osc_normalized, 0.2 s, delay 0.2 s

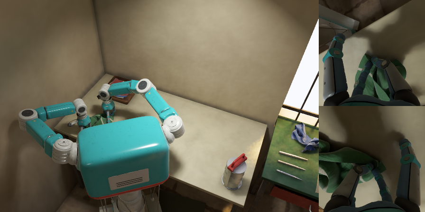R 519 19 13, 1 -1 -100, -22 -97 0, 0, tips 0 -5 124, 77 0 121, 0 8 124, -82 0 119. L 425 184 14, 0 0 -100, 39 92 0, 0, tips 0 7 125, 75 0 122, 0 -6 125, -77 0 121. Base. Camera -881 63 1460, 68 -19 -71, -27 -96 0

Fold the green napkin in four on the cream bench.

[0.001, -0.003, 0.055, 0.000, 0.000, 0.000, 1.00, 0.000, 0.000, 0.000, 0.000, 0.000, 0.000, 0.000, 0.000, 0.000, 0.000, 0.000, 0.000, 0.002, 0.001, 0.048, -0.001, -0.002, -0.006, 1.00, 0.000, 0.000, 0.000, 0.000, 0.000, 0.000, 0.000, 0.000, 0.000, 0.000, 0.000, 0.000, 0.000, 0.000, 0.000]
